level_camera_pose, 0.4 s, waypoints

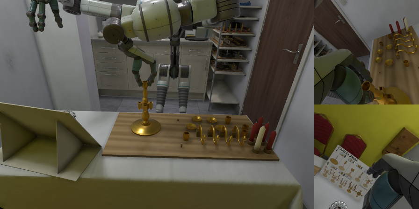R -469 77 900, 0 100 0, -16 0 -99, 119, tips 21 -14 152, 30 130 154, 6 130 155. L -52 305 818, 0 100 1, -90 1 -43, 18, tips 23 -37 153, 34 -76 155, 9 -75 154. Base. Camera 565, 1 46 89, 100 -1 0
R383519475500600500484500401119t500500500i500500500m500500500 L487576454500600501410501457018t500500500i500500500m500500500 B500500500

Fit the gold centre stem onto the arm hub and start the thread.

L487576454500600499412500453020t500501500i500499500m500499500
